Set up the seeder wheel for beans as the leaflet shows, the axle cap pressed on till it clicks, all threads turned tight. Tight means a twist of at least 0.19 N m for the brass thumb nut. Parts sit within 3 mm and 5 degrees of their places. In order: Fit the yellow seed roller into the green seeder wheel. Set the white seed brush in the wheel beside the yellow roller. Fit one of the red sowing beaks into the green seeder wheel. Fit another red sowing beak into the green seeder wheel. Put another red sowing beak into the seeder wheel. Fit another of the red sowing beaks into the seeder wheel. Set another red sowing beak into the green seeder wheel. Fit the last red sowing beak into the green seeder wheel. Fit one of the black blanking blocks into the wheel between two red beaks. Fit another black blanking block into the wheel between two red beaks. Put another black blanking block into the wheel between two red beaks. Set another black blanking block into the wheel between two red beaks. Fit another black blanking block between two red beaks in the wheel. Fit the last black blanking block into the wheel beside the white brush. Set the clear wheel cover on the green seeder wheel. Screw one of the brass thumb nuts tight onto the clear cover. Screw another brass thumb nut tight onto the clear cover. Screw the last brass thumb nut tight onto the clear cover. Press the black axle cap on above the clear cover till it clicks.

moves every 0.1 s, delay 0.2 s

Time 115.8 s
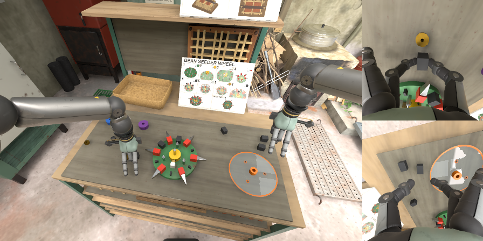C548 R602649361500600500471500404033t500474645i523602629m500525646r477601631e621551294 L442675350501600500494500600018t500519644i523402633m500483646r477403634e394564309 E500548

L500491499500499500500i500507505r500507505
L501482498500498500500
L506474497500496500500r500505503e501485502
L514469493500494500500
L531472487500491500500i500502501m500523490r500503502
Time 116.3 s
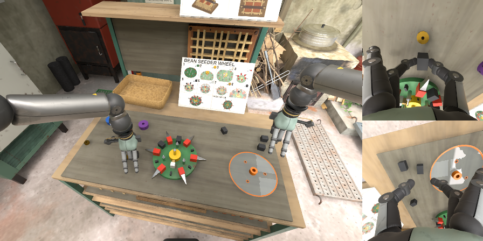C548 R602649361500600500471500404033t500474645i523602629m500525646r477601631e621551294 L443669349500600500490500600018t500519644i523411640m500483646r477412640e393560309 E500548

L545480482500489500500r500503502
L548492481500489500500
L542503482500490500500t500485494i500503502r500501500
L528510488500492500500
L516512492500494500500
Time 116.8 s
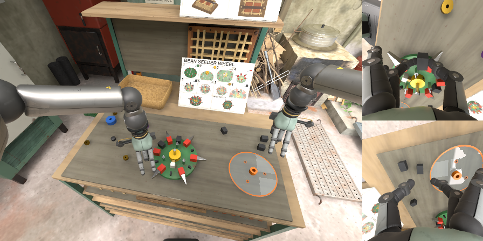C548 R602650361500600500471500404033t500474645i523602629m500525646r477601631e621551294 L464661341500600501472499596018t500519644i523413641m500483646r477416643e402560314 E500548

L506508496i500501500r500503501
Li500499499m500522490r500504502
Li500500499r500504502
Li500502501r500504502
Li500504502
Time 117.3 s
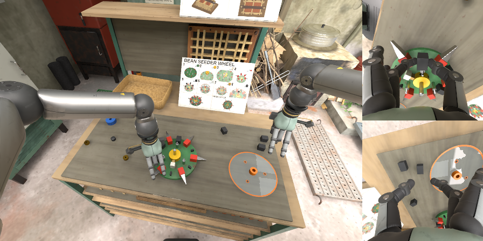C548 R602650361500600500471500404033t500474645i523602629m500525646r477601631e621551294 L468665339500600500467499595018t500519644i523415642m500483646r477419644e406563315 E500548

Li500505502
hold
L498500499
Li500502501
hold
hold
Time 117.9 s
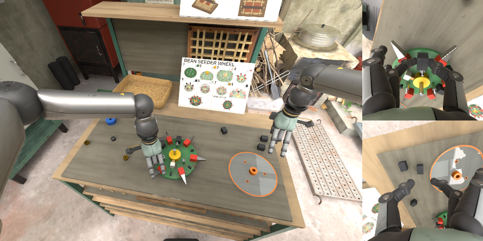C548 R602650361500600500471500404033t500474645i523602629m500525646r477601631e621551294 L468665340500600500467500595018t500519644i523422645m500483646r477422645e406563315 E500548

L501500501
L502502503500501500500
L501506502
L499510500
L499511499e504504501
L499511499
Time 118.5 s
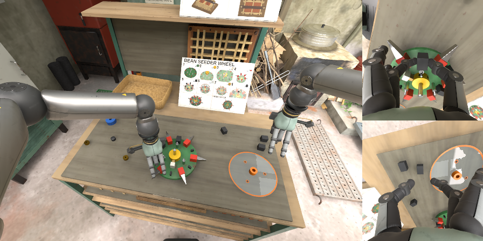C548 R602650361500600500471500404033t500474645i523602629m500525646r477601631e621551294 L469667341500600500468500595018t500519644i523423645m500483646r477422645e407564316 E500548

L498507499
hold
hold
R492501504500501500500 L499500499t500492497i500501500m500512496
R483503509500503500500 Lt500499500i500501500m500501500
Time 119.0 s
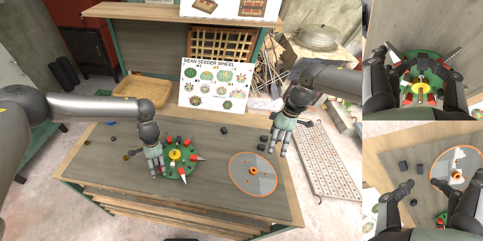C548 R602650361500600500471500404033t500474645i523602629m500525646r477601631e621551294 L469670341500600500468500595018t500519644i523422645m500483646r477422645e408565316 E500548

R474506515500511500500 Lt500501500i500500501m500499500
R468508519500521500500 L499499499i500500501
R460511524500529499500 Lt500501500i500501500m500499500
R453513529500533499500 L499500499t500501500i500499499
R450514531500534500500 Lt500502500i500500499m500498500
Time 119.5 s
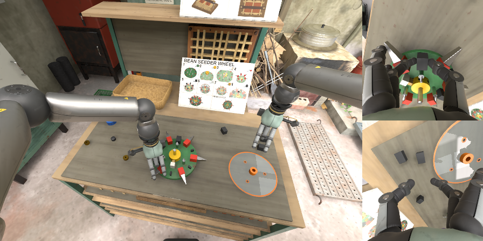C548 R591653369500600500451500413033t500474645i523602629m500525646r477601631e614554301 L469670341500600500468500595022t500520644i523420645m500481646r477422645e408565316 E500548

R449514531501534500500 Li500501500
R454512528501532500500 Lm500498499
R461510524501528500500 L499498498i500502501
R470508518501518500500 L499492498500498500500
R478505512500508500500 L497485500500494500500t500501499m500498500
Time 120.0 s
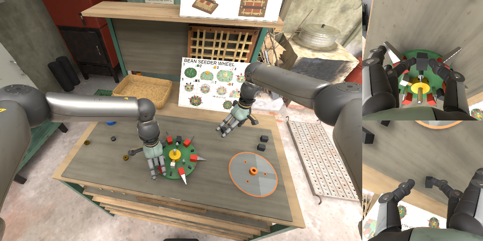C548 R564661386500600500408500461033t500474645i523602629m500525646r477601631e582565318 L469670340500600500468500595025t500522645i523421644m500479645r477422645e408565316 E500548

R489501506500503500500 L487482503501483500500t500504500i500491496m500497501r500490495
L474483507501472500500i500486492m500497501r500486492
R501499497 L460484512500464499500i500486492m500497501r500486492
L449486515500462499500t500502501i500487491r500487491
L444488517500462500500i500489492r500490492e470494483
